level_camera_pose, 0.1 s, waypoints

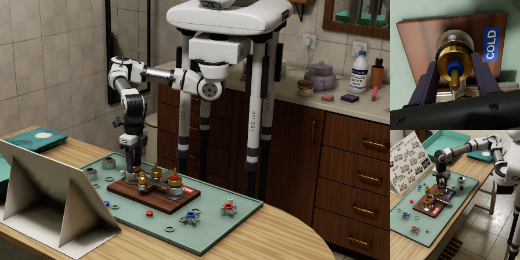R -189 840 1797, 0 100 0, 45 0 89, 43. Base. Camera 935, 1 36 93, 100 -3 0
R453710699500600500545500589043 B500500500

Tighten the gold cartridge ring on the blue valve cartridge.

R453710699500600500545500589056
